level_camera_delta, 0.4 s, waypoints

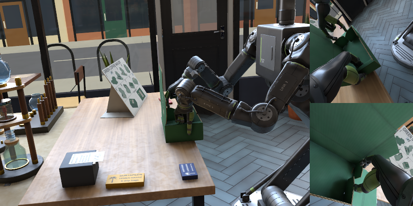R 74 461 1440, -2 100 -1, -100 -2 5, 65, tips 16 7 125, 24 87 125, 6 87 125, -10 40 66, -21 39 59. L 106 504 1206, -1 99 -11, 3 -11 -99, 4, tips 16 -34 124, 22 -54 123, 6 -54 122, -10 -44 55, -22 -42 51. Base. Camera 1329, -2 29 96, 100 7 0

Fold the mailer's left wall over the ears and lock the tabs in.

R501510501501500501504t500496500i500500500m501500500r500500500l500500500 L501511500501499498511t500507500i500494500m500493500r500500501l500500500 B500500500
